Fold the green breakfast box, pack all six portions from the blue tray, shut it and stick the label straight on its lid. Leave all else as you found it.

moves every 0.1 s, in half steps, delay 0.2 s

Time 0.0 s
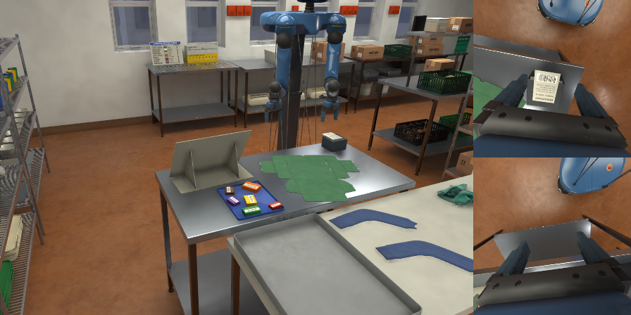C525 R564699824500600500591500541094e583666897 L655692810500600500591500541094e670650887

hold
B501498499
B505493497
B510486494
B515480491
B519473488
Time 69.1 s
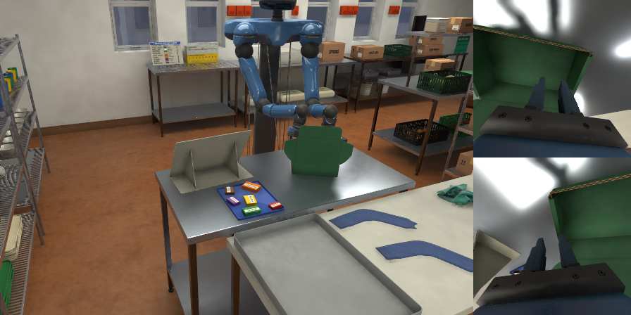C525 R581707717482595476598515485029e542661788 L630706712499599487599500488028e622663798

R509548513471494488500
R502560481488496495497
R498564465
R496558466
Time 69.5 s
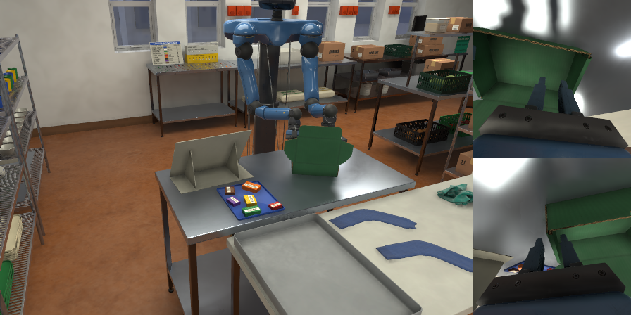C525 R584716723494587451599500488034e530671806 L629705713499599486599499488028e622664798

R498534479
hold
hold
hold
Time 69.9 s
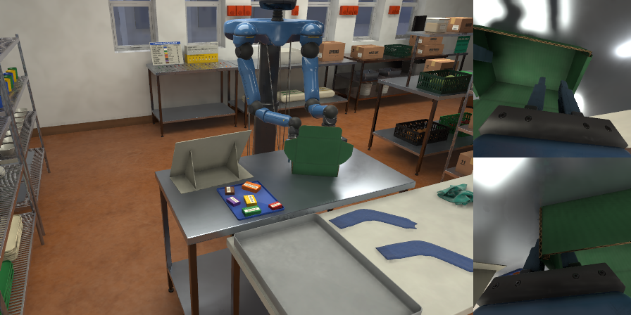C525 R584726717494587451599500488031e531670803 L630706712499599487599500488028e622664798

hold
hold
hold
R500500500500500500478 L500500500500500500532
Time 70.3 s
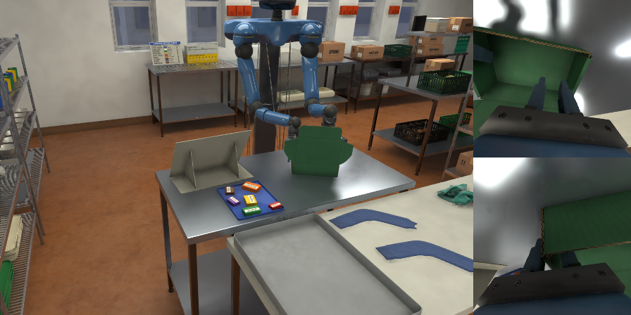C525 R584725718494587450599500488031e531670804 L630706713499599486599500488028e622664798

hold
hold
hold
hold
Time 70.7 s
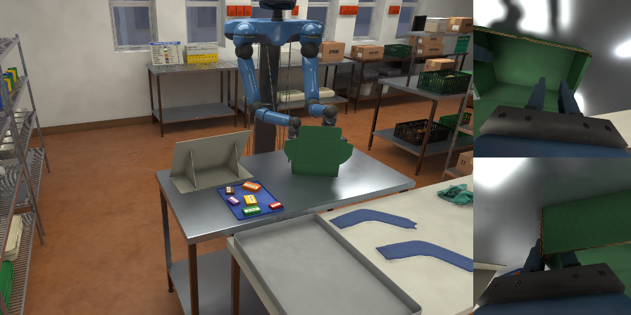C525 R584726717494587451599500488031e531670803 L630706712499599486599500488028e622664798

hold
hold
hold
R496486502500500500494 L500478504
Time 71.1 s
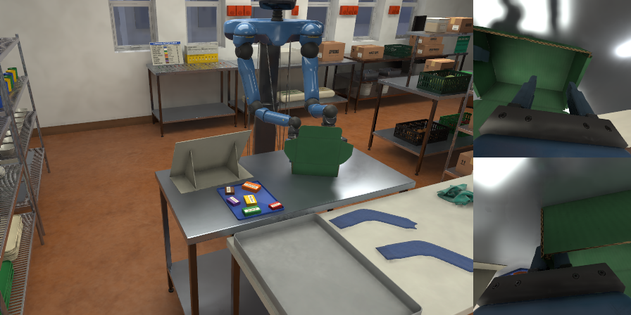C525 R584726717494587450599500488014e531670804 L630706712499599486599500488060e622664798

R494460505 L499438512498498501500
R477450521500496500500 L499430534496496500500
R447462547500488500500 L496456567491490500500
R426476566500484500500 L495480592489486501500
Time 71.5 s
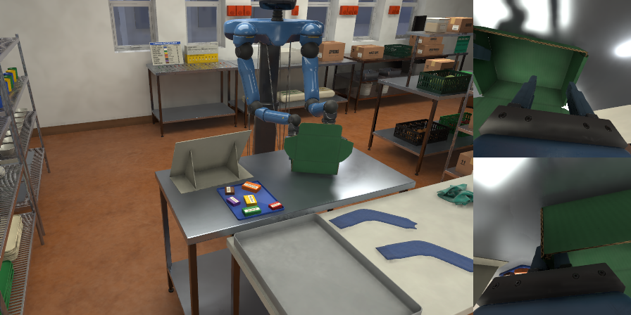C525 R583720718494587451599500489014e531670804 L630697714499599485599500489060e622664798

R419482574499484498500 L495488601489486501500
R418484573497482499500 L494492599488486499500
R419486570498482501500 L496494598488486499500
R421486569501484502500 L497496596488486499500
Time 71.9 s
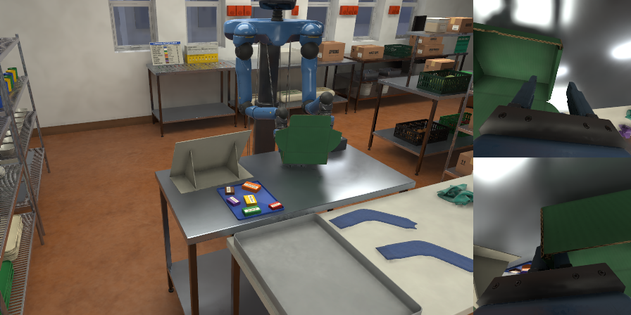C525 R567715733501587451600500501014e516675819 L629693734500597477600499499060e621671815

R421488569500484500500 L497496596489486501500
R438490554500486500500 L496494598489486501500
R471494526 L496492598488486499500
L498494575491488500500
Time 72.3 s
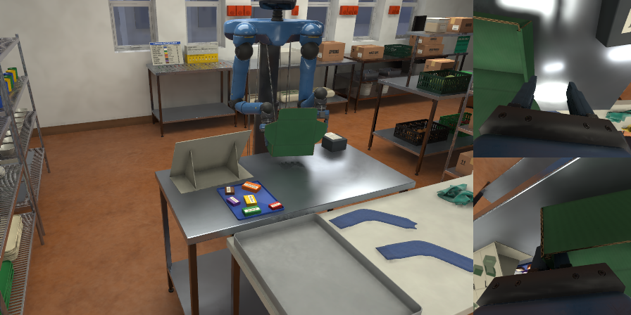C525 R549712748508587451599500515014e500673839 L628691755504595468600500510060e618675840

L501498533
hold
hold
R500500500499500498500
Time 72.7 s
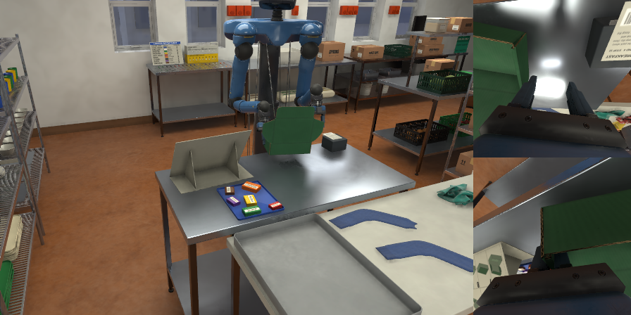C525 R547711750508587451599501516014e498672843 L627690768506593463599500517060e615673859

hold
hold
hold
hold
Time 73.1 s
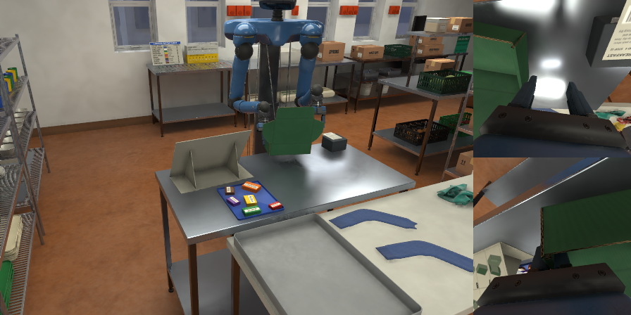C525 R547712749508587451599500516014e498672844 L627690767506593463599500517060e615673859

L500500500
R500500500
R498498501
hold
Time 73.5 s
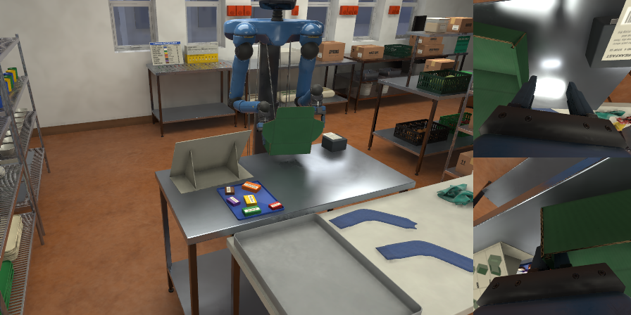C525 R547712749508587451599500516014e498672844 L627690768506593463599500516060e615673859

hold
hold
R500490500e500490500 L500490500e499490503
R502478499e500478500 L500478500e499478503
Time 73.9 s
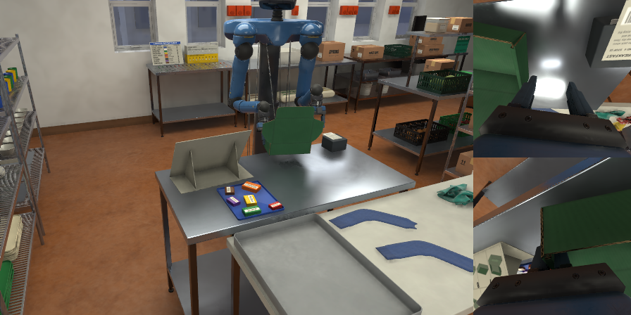C525 R547712750508587451599500516014e498672844 L627690768506593463599500516060e615673859

R500472500e500472500 L500472500e499472503
R501478502e500478500 L499480503e499478503
hold
hold
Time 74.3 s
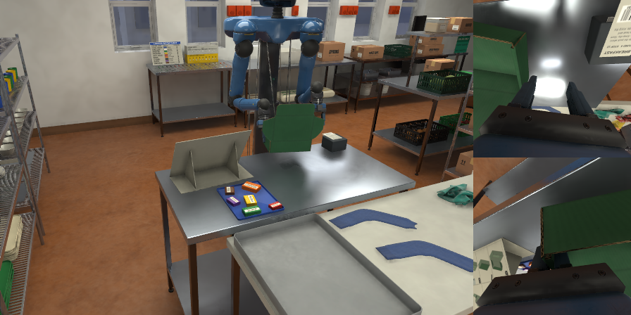C525 R547707749508587451599500516014e498668844 L627685768506593463599500516060e615669859

hold
L501498497
hold
hold
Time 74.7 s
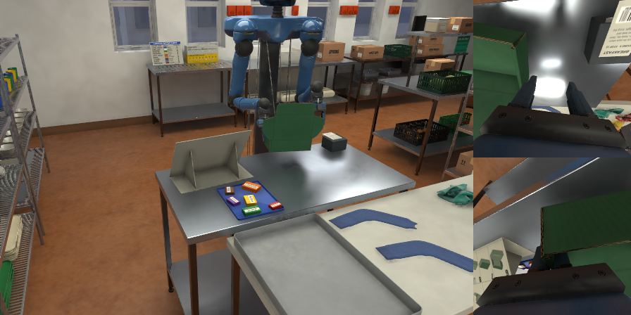C525 R547707750508587451599500516014e498667844 L627685768506593463599500516060e615668860

B498495501
B494488501
B491482501
B488477502
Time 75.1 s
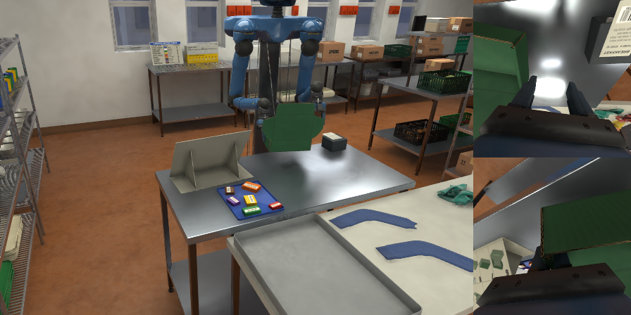C525 R546707750508587451599501516014e497667844 L626685768506593463599501517060e615668859

B486471502
B483466502
B482463503
B480460503
